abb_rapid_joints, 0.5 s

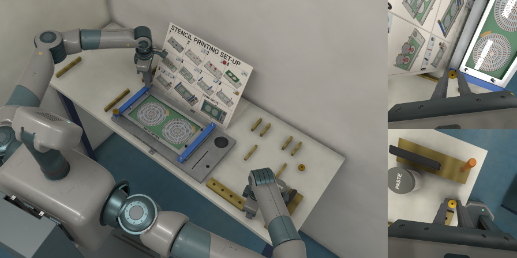R joints 103 92 -116 130 -99 80 -50, 369 -488 15, 0 0 -100, -100 2 0, 26. L joints 92 26 -96 80 -88 85 163, 697 146 69, 0 1 -100, -94 -33 0, 26. Torso joints 683. Base. Camera -204 -545 1339, 50 26 -83, 46 -89 0
T_ROB_R: MoveAbsJ [103.2,92.0,-116.4,129.8,-98.9,80.1,-50.4], vmax, fine, tool0;
T_ROB_R: g_MoveTo 25.8;
T_ROB_L: MoveAbsJ [91.8,26.1,-96.1,80.2,-87.9,85.0,163.2], vmax, fine, tool0;
T_ROB_L: g_MoveTo 25.7;
Set_torso [682.9];
Set_base [0.0,0.0,0.0];

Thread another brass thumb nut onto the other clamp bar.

T_ROB_R: MoveAbsJ [105.6,90.7,-112.4,130.6,-94.5,84.6,-53.6], vmax, fine, tool0;
T_ROB_R: g_MoveTo 16.8;
T_ROB_L: MoveAbsJ [91.7,26.1,-96.2,80.2,-88.0,84.8,163.2], vmax, fine, tool0;
T_ROB_L: g_MoveTo 18.0;
Set_base [0.0,-0.2,0.0];
